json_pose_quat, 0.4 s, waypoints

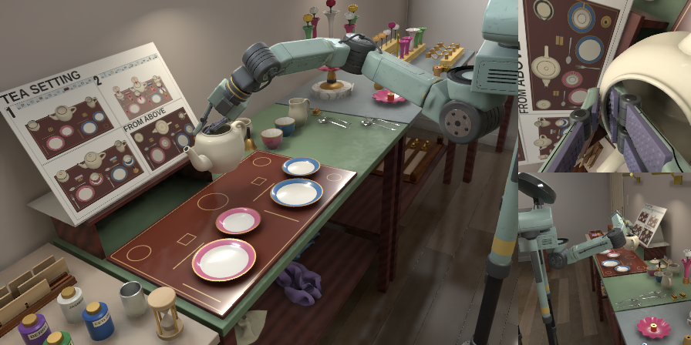R 818 298 196, 66 24 -71, -67 -23 -71, 9. Base. Camera 120 1090 643, 49 -72 -49, -85 -51 -9
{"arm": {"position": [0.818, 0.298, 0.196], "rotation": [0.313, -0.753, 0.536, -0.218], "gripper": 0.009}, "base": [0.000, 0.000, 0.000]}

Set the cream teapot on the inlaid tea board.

{"arm": {"position": [0.830, 0.344, 0.149], "rotation": [0.313, -0.751, 0.539, -0.218], "gripper": 0.000}}
